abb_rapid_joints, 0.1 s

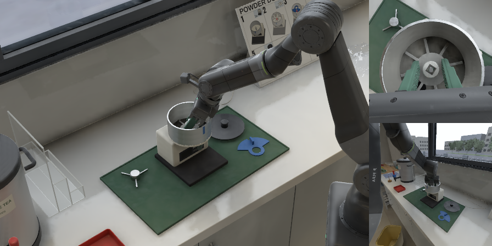R joints 14 35 89 12 28 158, 607 -178 160, 48 -1 -88, -2 -100 0, 37. Torso joints 511. Camera 276 1210 1367, 18 -74 -64, -98 -21 -4
MoveAbsJ [13.9,35.1,89.1,12.5,28.2,157.9], vmax, fine, tool0;
g_MoveTo 36.7;
Set_torso [510.6];

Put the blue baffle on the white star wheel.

MoveAbsJ [14.0,33.3,88.0,11.1,31.6,157.1], vmax, fine, tool0;
